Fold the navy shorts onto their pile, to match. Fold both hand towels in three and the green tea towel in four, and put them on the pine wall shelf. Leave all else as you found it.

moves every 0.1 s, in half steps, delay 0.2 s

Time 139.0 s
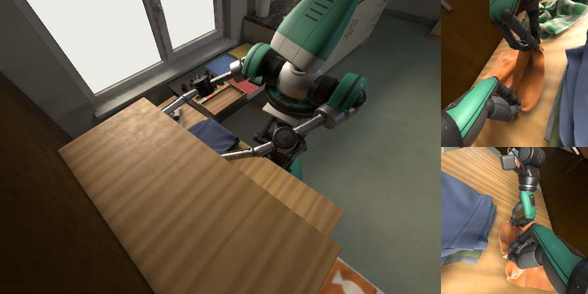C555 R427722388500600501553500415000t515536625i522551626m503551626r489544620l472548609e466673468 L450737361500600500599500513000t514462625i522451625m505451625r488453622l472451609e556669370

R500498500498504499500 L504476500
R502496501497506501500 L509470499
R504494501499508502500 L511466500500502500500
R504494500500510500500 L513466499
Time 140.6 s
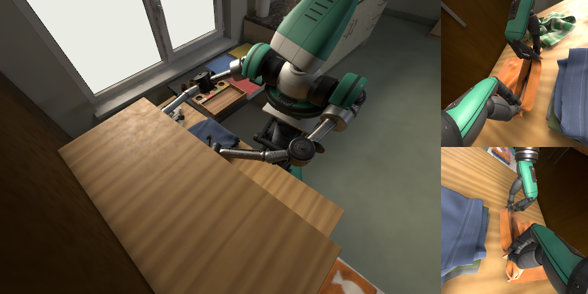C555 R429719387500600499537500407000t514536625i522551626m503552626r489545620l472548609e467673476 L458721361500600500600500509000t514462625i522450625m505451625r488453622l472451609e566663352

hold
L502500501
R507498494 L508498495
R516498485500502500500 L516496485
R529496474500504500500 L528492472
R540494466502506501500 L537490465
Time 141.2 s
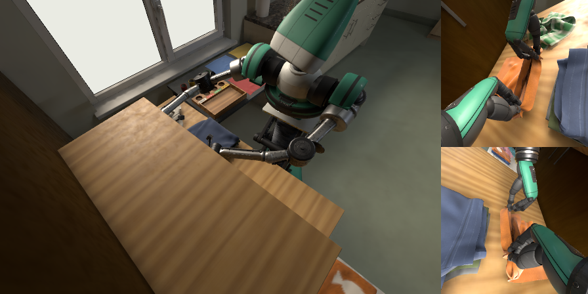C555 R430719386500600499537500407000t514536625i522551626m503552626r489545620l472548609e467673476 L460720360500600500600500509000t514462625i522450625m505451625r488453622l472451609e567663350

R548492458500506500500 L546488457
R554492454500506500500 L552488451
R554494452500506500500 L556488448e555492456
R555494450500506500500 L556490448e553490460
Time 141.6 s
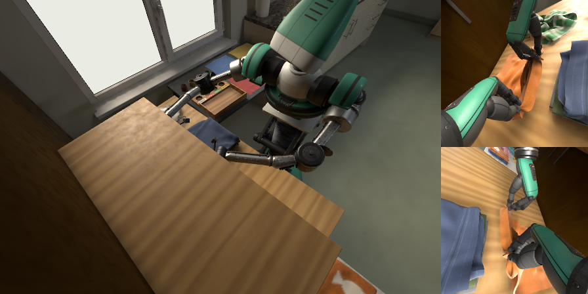C555 R438718379500600500534500406000t514536625i522551626m503552626r489545620l472548609e467674474 L467719353500600500600500509000t514462625i522450625m505451625r488453622l472451609e576663342

R557494451500508500500 L555490450
R558494453500508500500 L557492451
R558494453500506500500 L559494452
R558494453500506500500e502502473 L559494452499502497500
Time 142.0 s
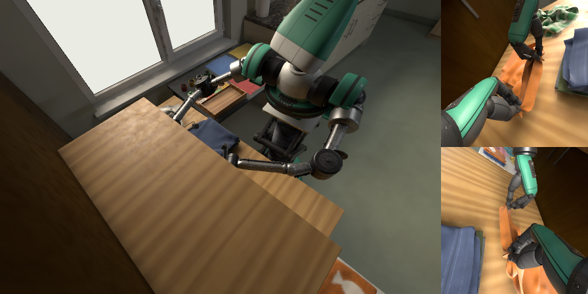C555 R449717369500600500529500404000t514536625i522551626m503552626r489545620l472548609e468676470 L478717343500600500600500509000t514461625i522450625m505450625r488453622l472451609e588662335

R560494454500508500500 L560496454
R558494458500508500500 L559496456
R557496462500506500500 L555496461
R549496467499504502500 L549496467e547492488
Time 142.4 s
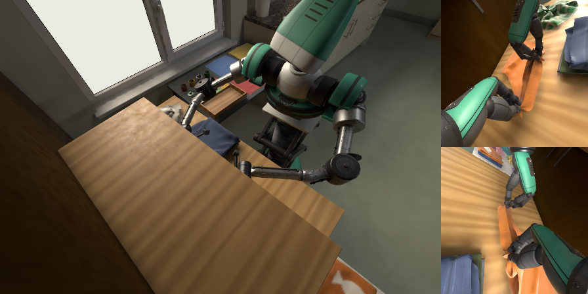C555 R461716360500600500525500403000t514536625i522551626m503552626r489545620l472548609e469677464 L490716333500600499600500508000t514461625i522450625m505450625r488453622l472451609e600661330

R537498475499504502500 L540500474e538490491
R525498484 L528500483
R514500492 L514498492500500500500
L503498497
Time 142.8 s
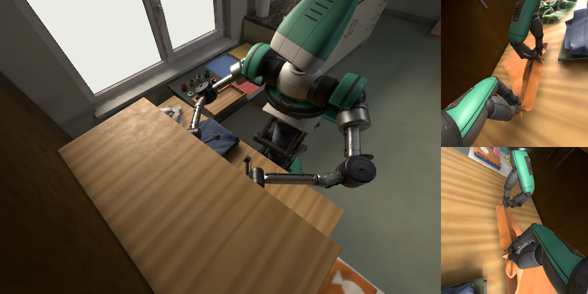C555 R471715354499600500522501402000t514536625i522551626m503552626r489545620l472548609e470678460 L500716327500600500600500508000t514461625i522450625m505450625r488453622l472451609e608660328

Li496527485
hold
hold
hold
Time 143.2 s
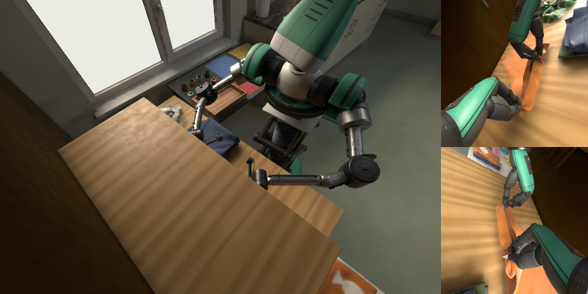C555 R472715353499600500522500402000t514536625i522551626m503552626r489544620l472548609e470679459 L500715326500600500600500509000t514461625i522450625m505450625r488453622l472451609e608660328

B498506500
B494516500
R503498499500502500500 B489528500
B485537501
B482544501
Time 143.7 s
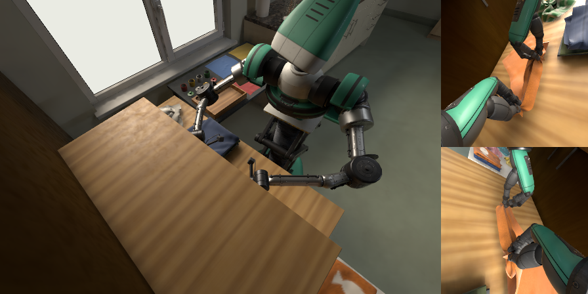C555 R476716351500600500521500402000t514536625i522551626m503552626r489544620l472548609e476679457 L505716324501600499600499509000t514461625i522450625m505450625r488453622l472451609e614660326

B481547500
B482546500
B484542500
B486534500
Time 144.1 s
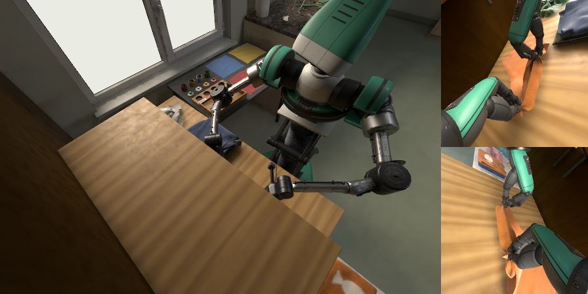C555 R496715345499600500521500402000t514536625i522551626m503552626r489544620l472548609e495679451 L525715318500600500600500509000t514461625i522450625m505450625r488453622l472451609e633660320

R497500501 B490524500
B495513501
hold
hold
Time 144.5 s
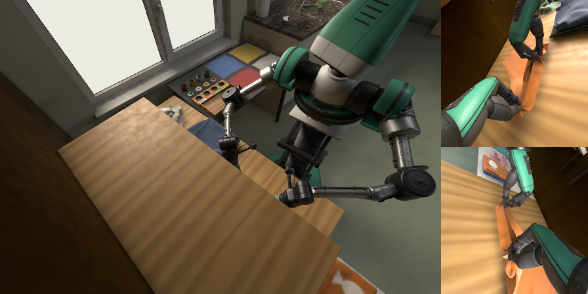C555 R508715341499600500521500402000t514536625i522551626m503552626r489544620l472548609e505679447 L537715314500600500600500509000t514461625i522450625m505450625r488453622l472451609e644660316

hold
hold
hold
hold
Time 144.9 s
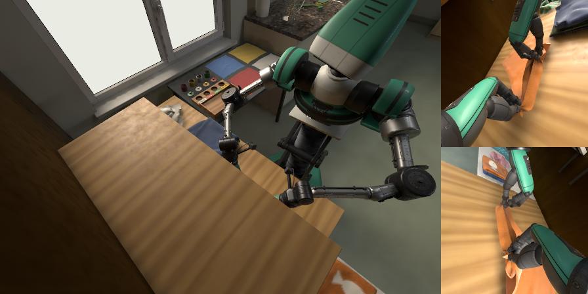C555 R507715341500600500521500402000t514536625i522551626m503552626r489544620l472548609e505679447 L536715314501600500600500509000t514461625i522450625m505450625r488453622l472451609e644660316

hold
R500490504 L501490503
R504476508498502499500 L506476507499500502500
R508460512496502499500 L508460512500498504500
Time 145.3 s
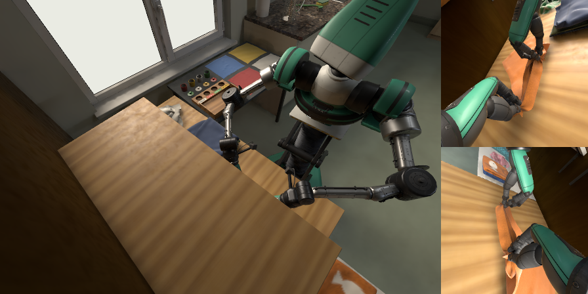C555 R507715341500600500521500402000t514536625i522551626m503552626r489544620l472548609e505679447 L536715314501600500600499509000t514461625i522450625m505450625r488453622l472451609e644660316

R511450517496504499500 L511448515500498506500
R512438519494504500500 L513436518500498506500
R512430519494504500500 L515430518500498506500
R514426520494504498500 L516426521500498506500
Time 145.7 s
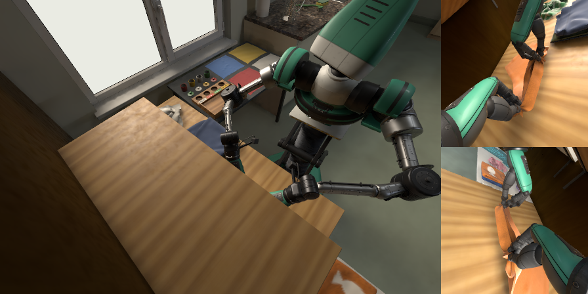C555 R509705344500600496519496402000t513536625i522551626m503552626r489544620l472548609e504676451 L538705317497600499599503510000t514461625i522450625m505450625r488453622l472451609e648657315

R516424521493504497500 L518426520500496506500e526470495
R518426522490504498500 L518424520498498510500
R516428521488504498500 L518424520498498512500
R516426521488502498500 L520426520499498515500
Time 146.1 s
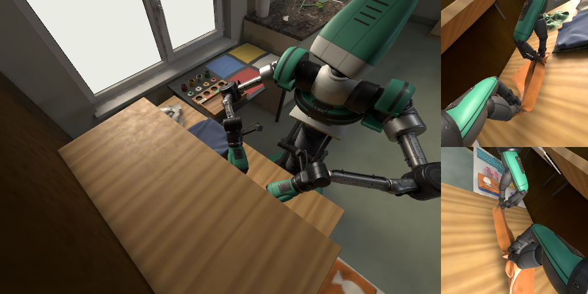C555 R512690347501600490516490402000t513536625i522551626m503552626r489544620l472548609e502673455 L541690320491600498599509512000t514461625i522450625m505450625r488453622l472451609e653652314

R518426522486502497500r500498499 L520426520499498515500
R518426522486502497500 L521426518499498515500
R518428522484502498500 L521426518499498515500
R516426521484502498500e493478523 L521426518499498515500e529478502
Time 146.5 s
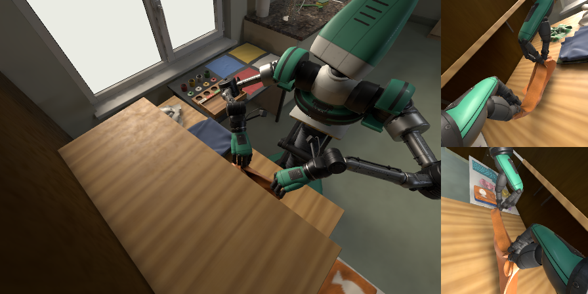C555 R516675351503598481514480403000t513536625i522551626m503552626r488543620l472548609e500669460 L545675324480598497597520514000t514461625i522450626m505450625r488453622l472451609e659648314

R516426521484502496500 L519426518498498516500e529478502
R515426518484502496500 L517424517498498516500e525478503
R515428518484502498500 L517426517498498516500
R513426518482504497500 L515426516497498518500
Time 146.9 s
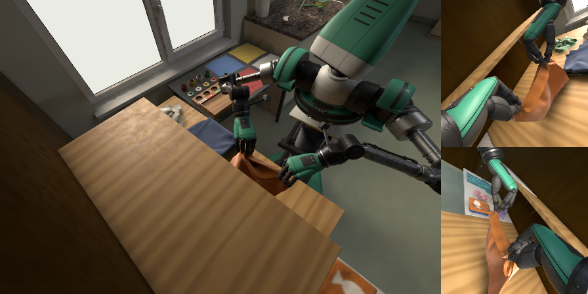C555 R519658355504595468512467406000t513536625i522551626m502552626r488543620l472548609e499665464 L548658328468595495593532515000t514461625i522450626m505450625r488453622l472451609e665644315

R513426516479506499500 L516426515497496520500
R513426516477508498500 L516424515496496522500
R511426515477508498500 L514426514496496522500
R508432512479508499500 L513432511496496522500
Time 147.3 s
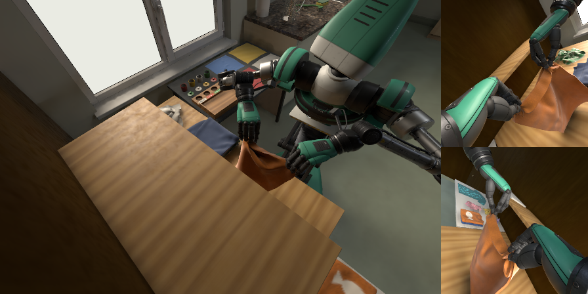C555 R521644358504590456508456411000t513536625i522551626m502553627r488543620l472548609e499663466 L551644331457590492588544516000t514461625i522450626m505450625r488453622l472451609e669642316

R507442509482506497500m503483491 L510440508497496518500
R506456507487504500500 L508454507497498514500m500514492
R504468506492502499500 L505468504498498510500e507490503
R503482503494502500500 L503484503
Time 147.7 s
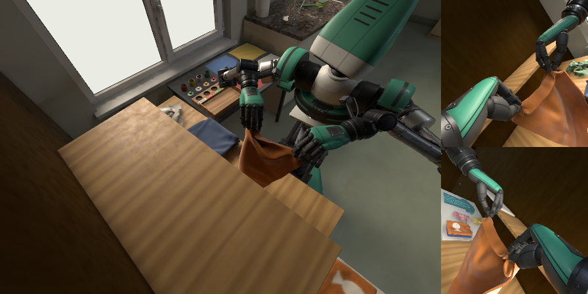C555 R523632360503583445504445417000t513537625i522551626m503554627r488543620l472548609e499661467 L552632333446583488581555517000t514460624i522450626m505450626r488453622l472451609e671640316

hold
L500500500
hold
hold
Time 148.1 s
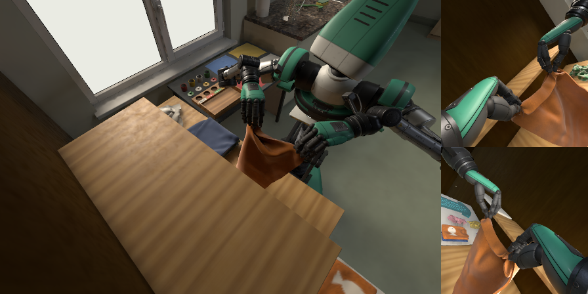C555 R523630360502582442503442418000t513537625i522551626m503554627r488543620l472548609e499660468 L553630333444582488580557518000t514460624i522450626m505450626r488453622l472451609e672639316

hold
hold
hold
hold
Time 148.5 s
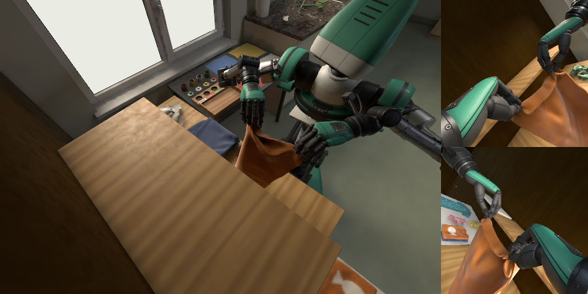C555 R523630360502582442503442418000t513537625i522551626m503554627r488543620l472548609e499660468 L552630333444582488580557518000t514460624i522450626m505450626r488453622l472451609e672639316

hold
hold
hold
hold
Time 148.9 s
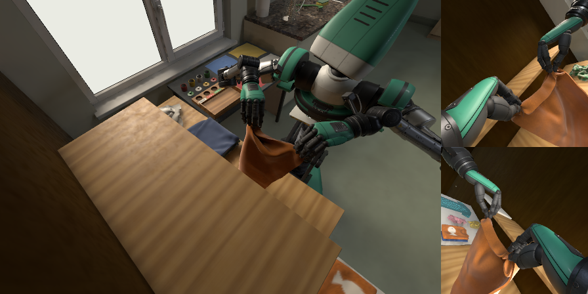C555 R523630360502582442503442418000t513537625i522551626m503554627r488543620l472548609e499660468 L552630333444582488580557518000t514460624i522450626m505450626r488453622l472451609e672639316

hold
hold
hold
hold
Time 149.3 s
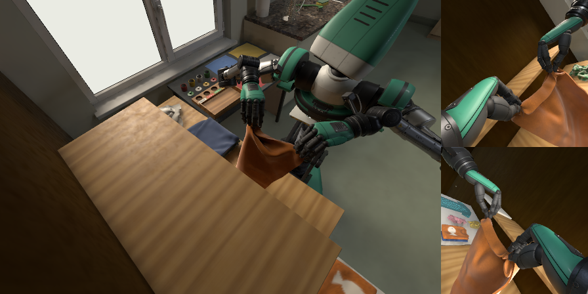C555 R523630360502582442503442418000t513537625i522551626m503554627r488543620l472548609e499660468 L552630333444582488580557518000t514460624i522450626m505450626r488453622l472451609e672639316

hold
hold
hold
hold
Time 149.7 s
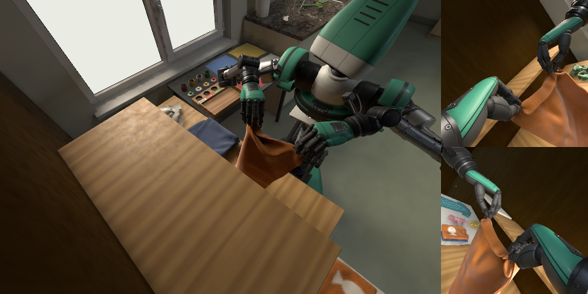C555 R523630360502582442503442418000t513537625i522551626m503554627r488543620l472548609e499660468 L552630333444582488580557518000t514460624i522450626m505450626r488453622l472451609e672639316

hold
hold
hold
hold
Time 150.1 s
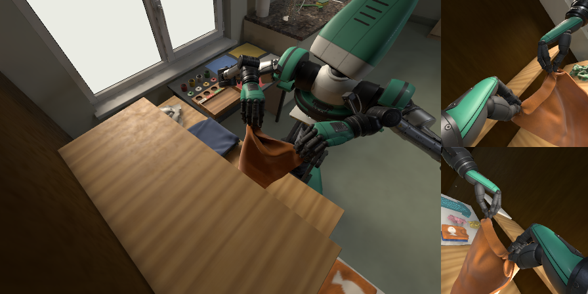C555 R523630360502582442503442418000t513537625i522551626m503554627r488543620l472548609e499660468 L552630333444582488580557518000t514460624i522450626m505450626r488453622l472451609e672639316

hold
hold
hold
hold
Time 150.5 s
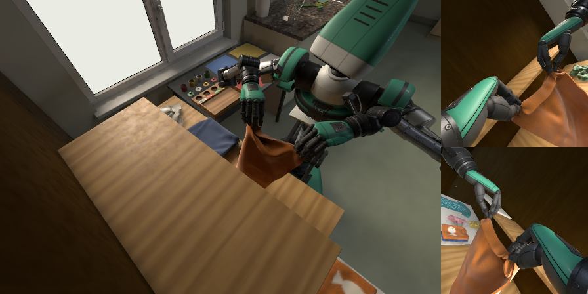C555 R523630360502582442503442418000t513537625i522551626m503554627r488543620l472548609e499660468 L552630333444582488580557518000t514460624i522450626m505450626r488453622l472451609e672639316

hold
hold
hold
hold
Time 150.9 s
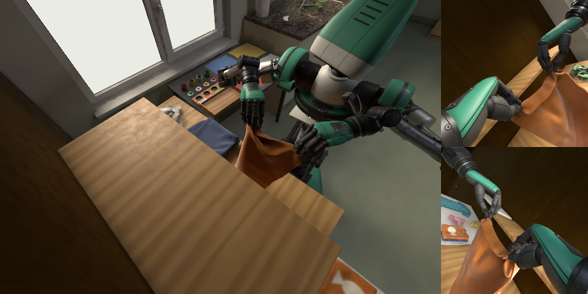C555 R523630360502582442503442418000t513537625i522551626m503554627r488543620l472548609e499660468 L552630333444582488580557518000t514460624i522450626m505450626r488453622l472451609e672639316

hold
hold
hold
hold
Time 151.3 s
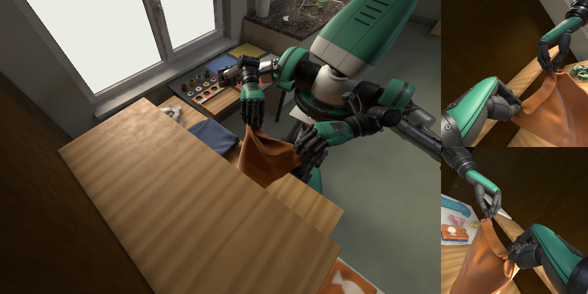C555 R523630360502582442503442418000t513537625i522551626m503554627r488543620l472548609e499660468 L552630333444582488580557518000t514460624i522450626m505450626r488453622l472451609e672639316

hold
hold
hold
hold
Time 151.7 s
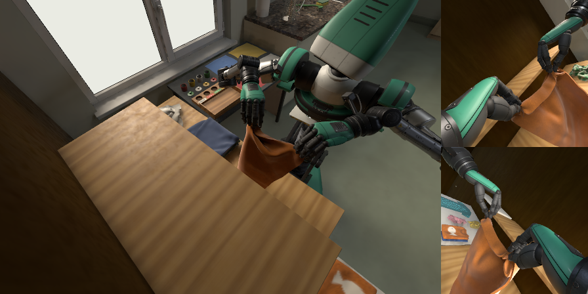C555 R523630360502582442503442418000t513537625i522551626m503554627r488543620l472548609e499660468 L552630333444582488580557518000t514460624i522450626m505450626r488453622l472451609e672639316

hold
hold
hold
hold
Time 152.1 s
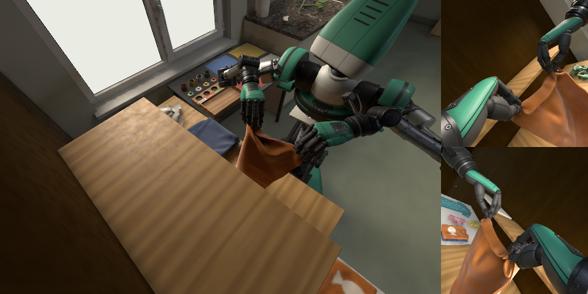C555 R523630360502582442503442418000t513537625i522551626m503554627r488543620l472548609e499660468 L552630333444582488580557518000t514460624i522450626m505450626r488453622l472451609e672639316

hold
hold
hold
hold
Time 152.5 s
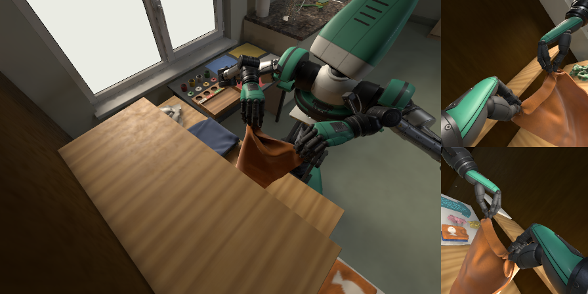C555 R523630360502582442503442418000t513537625i522551626m503554627r488543620l472548609e499660468 L552630333444582488580557518000t514460624i522450626m505450626r488453622l472451609e672639316

hold
hold
hold
hold
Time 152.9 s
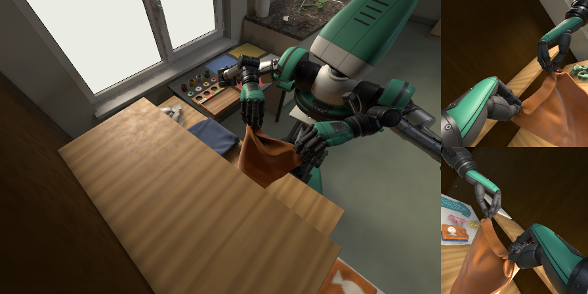C555 R523630360502582442503442418000t513537625i522551626m503554627r488543620l472548609e499660468 L552630333444582488580557518000t514460624i522450626m505450626r488453622l472451609e672639316

Ri496476488m502489493r500503500l499503500
Rm501509500r501509501l499508500
Rm501509500l496513503
Rm501509499r501509500l496516503
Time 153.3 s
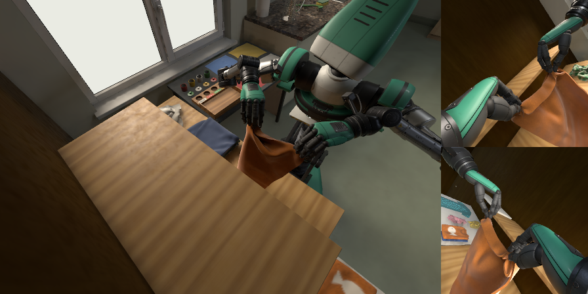C555 R523630360502582442503442418001t513538625i522551626m504557627r488547620l472551609e499660468 L552630333444582488580557518000t514460624i522450626m505450626r488453622l472451609e672639316

Rm501509498r500509500l498517502
Rm500509498r499510500l501513500
Rt510523482m500509498r499512501l502512499
Rm500509498r499513501l503511498
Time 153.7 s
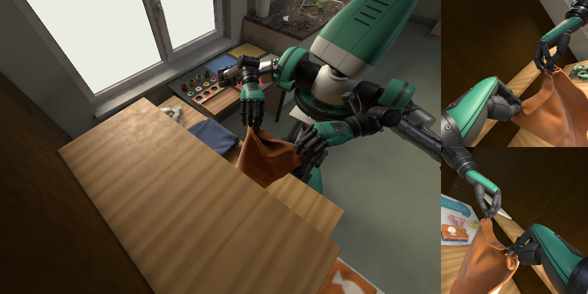C555 R523630360502582442503442418000t511564613i521543623m504574627r489559621l469571612e499660468 L552630333444582488580557518000t514460624i522450626m505450626r488453622l472451609e672639316

Rr499514501l503511497
Rr499514501 Lt508461475i497522487
Rr499512500
Rr500508500
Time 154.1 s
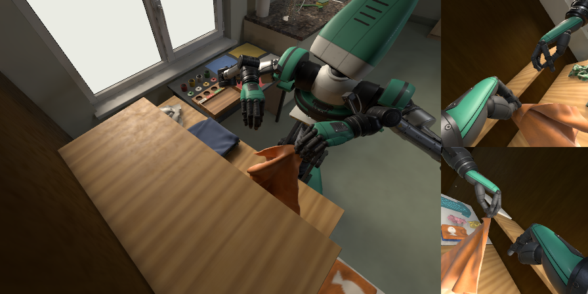C555 R523630360502582442503442418000t511566612i521543623m504583625r488575622l473584609e499660468 L552630333444582488580557518000t513453622i521455624m505448627r488453622l472451609e672639316

hold
hold
hold
hold
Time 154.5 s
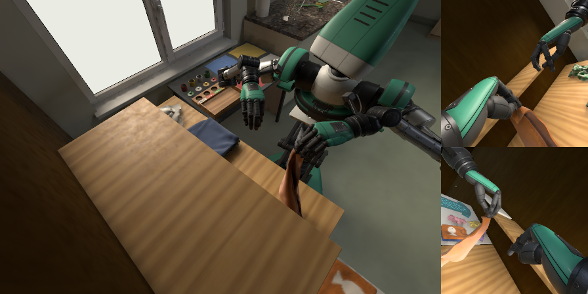C555 R523630360502582442503442418000t512567611i521543623m504583625r488583622l473585609e499660468 L552630333444582488580557518000t512453622i521455624m505448627r488453622l472451609e672639316

hold
hold
hold
hold
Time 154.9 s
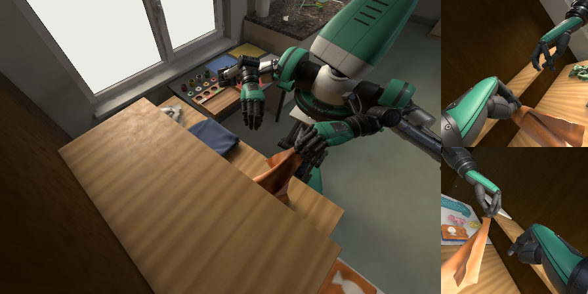C555 R523630360502582442503442418000t512567611i521543623m504583625r488583622l473585609e499660468 L552630333444582488580557518000t512452622i521455624m505448627r488453622l472451609e672639316

hold
hold
hold
hold
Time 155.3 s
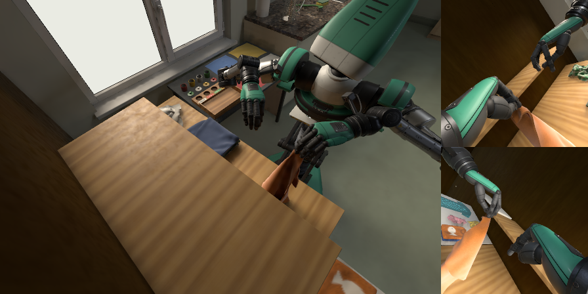C555 R523630360502582442503442418000t512567611i521543623m504583625r488583622l473585609e499660468 L552630333444582488580557518000t512452622i521455624m505448627r488453622l472451609e672639316

hold
hold
hold
hold
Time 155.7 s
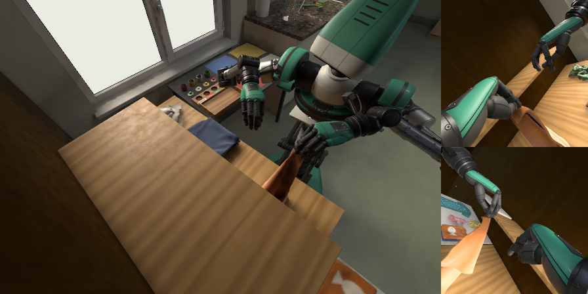C555 R523630360502582442503442418000t512568611i521543623m504583625r488583622l473585609e499660468 L552630333444582488580557518000t512452622i521455624m505448627r488453622l472451609e672639316

hold
hold
hold
hold
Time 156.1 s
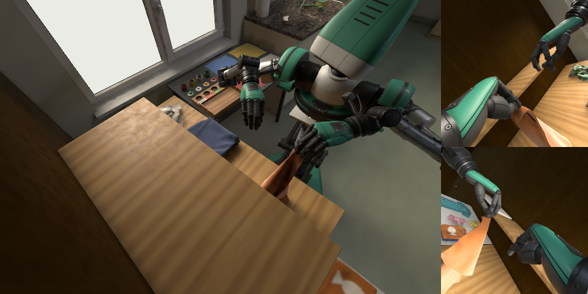C555 R523630360502582442503442418000t512568611i521543623m504583625r488583622l473585609e499660468 L552630333444582488580557518000t512452622i521455624m505448627r488453622l472451609e672639316

hold
hold
hold
hold
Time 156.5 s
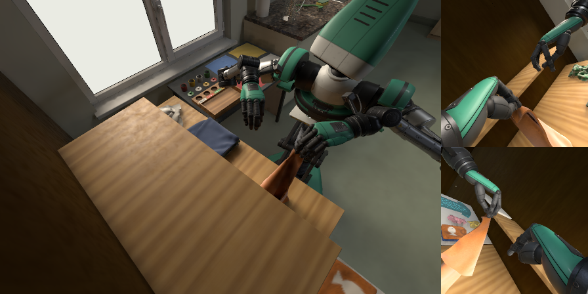C555 R523630360502582442503442418000t512568611i521543623m504583625r488583622l473585609e499660468 L552630333444582488580557518000t512452622i521455624m505448627r488453622l472451609e672639316

hold
hold
hold
hold
